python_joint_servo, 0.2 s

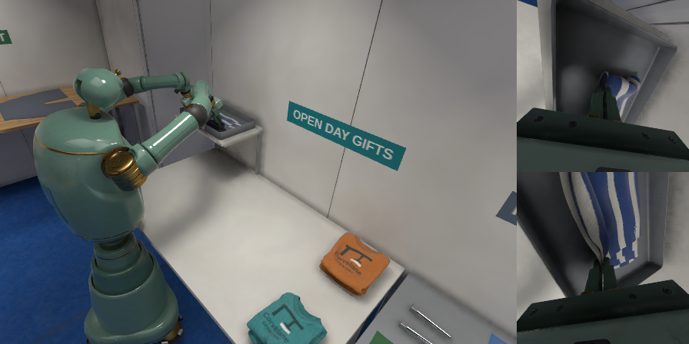R joints 117 -5 -106 58 -114 86 -52, 623 47 345, 48 1 -88, 88 2 48, 5. L joints 105 39 -85 90 105 -99 -7, 617 219 348, 49 1 -87, 87 4 49, 3. Torso joints 351. Base. Camera -166 -1104 997, 57 60 -56, 75 -66 5
right.servo_j([2.040, -0.079, -1.851, 1.017, -1.982, 1.493, -0.912])
right.gripper.move(0.005)
left.servo_j([1.836, 0.689, -1.482, 1.563, 1.824, -1.734, -0.118])
left.gripper.move(0.003)
torso.move(0.351)
base.move(0.000, 0.000, 0.000)

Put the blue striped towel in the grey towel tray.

right.servo_j([2.027, -0.084, -1.850, 1.008, -1.952, 1.524, -0.940])
right.gripper.move(0.004)
left.servo_j([1.832, 0.687, -1.493, 1.557, 1.879, -1.760, -0.112])
left.gripper.move(0.000)
